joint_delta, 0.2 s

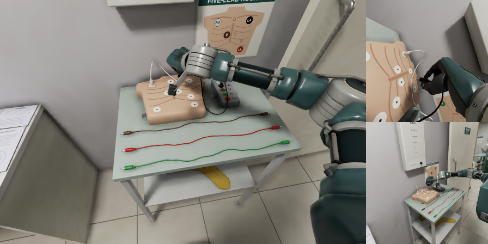R joints 83 44 -84 100 35 -53 29, 684 -103 149, 50 -23 -83, 75 60 29, 2, tips 16 34 124, 16 58 125, 7 45 63, -10 43 56, -22 42 51. Torso joints 611. Base. Head -10 50. Camera 130 -17 528, 63 -11 -77, -17 -99 0

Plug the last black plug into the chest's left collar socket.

R536455442427483483405498t501510497i502490497m500500499r500499500l500500500 B500500500
